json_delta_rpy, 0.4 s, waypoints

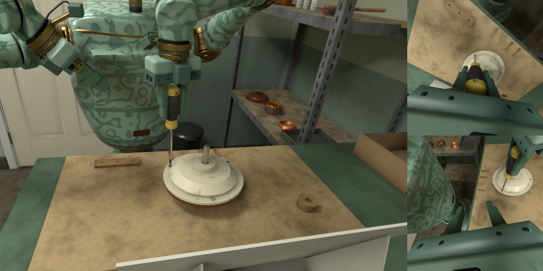R 351 -140 254, -11 69 -71, 99 16 0, 50. L 460 -1 215, 0 0 -100, -18 98 0, 33. Base. Camera 997 -196 471, -77 41 -48, 42 90 9

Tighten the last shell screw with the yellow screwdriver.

{"right": {"position": {"x": -0.4, "y": 0.4, "z": -0.1}, "rotation": {"roll": -0.9, "pitch": 0.3, "yaw": -0.2}}, "left": {"position": {"x": -0.3, "y": 0.1, "z": -7.7}, "rotation": {"roll": -0.1, "pitch": -0.3, "yaw": 12.7}, "grip": 0.21}}
